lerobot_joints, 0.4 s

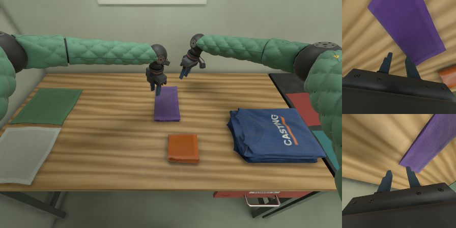R joints 84 25 -100 66 104 -64 -12, 972 -77 900, 0 31 -95, -76 62 20, 39. L joints 88 29 -105 92 85 -79 15, 823 81 911, 0 11 -99, -76 -65 -7, 36. Torso joints 741. Base. Head 0 48. Camera 147 -1 1497, 66 0 -75, 0 -100 0
{"right_j1.pos": 83.8, "right_j2.pos": 24.9, "right_j3.pos": -100.1, "right_j4.pos": 66.2, "right_j5.pos": 104.5, "right_j6.pos": -63.9, "right_j7.pos": -12.5, "right_grip.pos": 35, "left_j1.pos": 88.5, "left_j2.pos": 28.7, "left_j3.pos": -105.4, "left_j4.pos": 91.6, "left_j5.pos": 84.7, "left_j6.pos": -79.0, "left_j7.pos": 14.7, "left_grip.pos": 33, "t1.pos": 740.8, "forward.pos": 0.0, "left.pos": 0.0, "turn_left.pos": 0.0, "pan.pos": -0.1, "tilt.pos": 48.1}

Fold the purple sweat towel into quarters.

{"right_j1.pos": 85.5, "right_j2.pos": 21.9, "right_j3.pos": -103.1, "right_j4.pos": 65.1, "right_j5.pos": 100.4, "right_j6.pos": -67.2, "right_j7.pos": -24.7, "right_grip.pos": 35, "left_j1.pos": 86.6, "left_j2.pos": 30.5, "left_j3.pos": -103.0, "left_j4.pos": 86.6, "left_j5.pos": 87.1, "left_j6.pos": -75.0, "left_j7.pos": -8.5, "left_grip.pos": 33, "t1.pos": 741.5, "forward.pos": 0.0, "left.pos": 0.0, "turn_left.pos": 0.0, "pan.pos": -0.1, "tilt.pos": 48.1}
